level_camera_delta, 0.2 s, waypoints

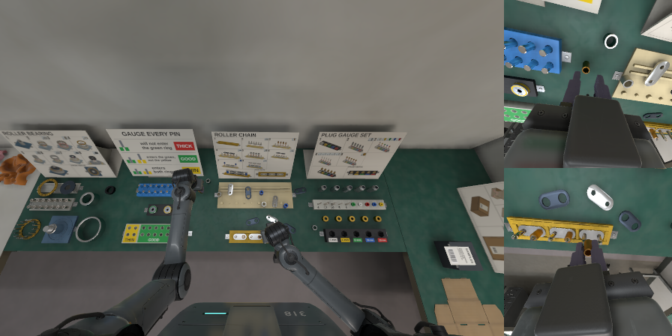R 86 839 -1, 0 100 0, 97 0 26, 16. L -285 875 219, 1 100 0, 100 -1 0, 29. Base. Head 0 69. Camera 950, 0 93 36, 100 0 0

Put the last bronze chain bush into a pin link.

R500500500500500500494 L497502502500500500500 B500500500
